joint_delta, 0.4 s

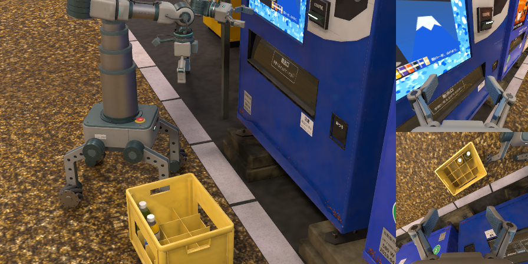R joints 8 89 -12 109 86 -81 20, 379 -501 816, 0 0 -100, 0 100 0, 96. L joints 55 13 -77 104 -27 -71 64, 580 -87 899, 96 -25 -12, -27 -94 -20, 96. Torso joints 276. Base. Camera 648 -2217 1561, -11 87 -48, 99 12 -1

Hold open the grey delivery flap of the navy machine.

R500501500500501500500500 L507483483496525350618500
